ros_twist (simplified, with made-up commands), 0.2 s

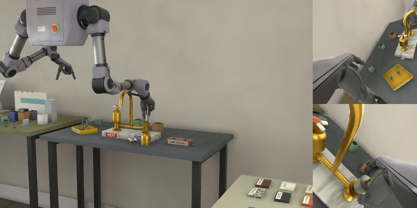R 433 -285 145, 0 0 -100, 98 18 0, 51, tips 10 14 123, 23 80 125, 5 80 125, -12 41 60, -27 39 54. L 414 304 358, 0 0 -100, -85 53 0, 71, tips 15 12 123, 26 -105 125, 5 -44 74, -11 -40 66, -27 -38 59. Base. Camera -1669 -1419 561, 88 45 -14, 45 -89 0

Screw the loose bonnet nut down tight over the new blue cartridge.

right_twist: {linear: {x: 0.000, y: 0.000, z: 0.000}, angular: {x: 0.00, y: 0.00, z: 0.00}}
right_gripper: {position: 0.053}
right_thumb: {thumb_x: 0.006, thumb_y: 0.003, thumb_z: 0.003}
right_index: {index_x: -0.002, index_y: -0.010, index_z: 0.001}
right_middle: {middle_x: 0.000, middle_y: -0.011, middle_z: 0.001}
right_ring: {ring_x: 0.001, ring_y: -0.003, ring_z: 0.012}
right_little: {little_x: -0.003, little_y: -0.005, little_z: 0.011}
left_twist: {linear: {x: 0.000, y: 0.000, z: 0.000}, angular: {x: 0.00, y: 0.00, z: 0.00}}
left_gripper: {position: 0.071}
left_thumb: {thumb_x: 0.000, thumb_y: 0.000, thumb_z: 0.000}
left_index: {index_x: 0.000, index_y: 0.000, index_z: 0.000}
left_middle: {middle_x: 0.000, middle_y: 0.000, middle_z: 0.000}
left_ring: {ring_x: 0.000, ring_y: 0.000, ring_z: 0.000}
left_little: {little_x: 0.000, little_y: 0.000, little_z: 0.000}
cmd_vel: {linear: {x: 0.000, y: 0.000}, angular: {z: 0.00}}
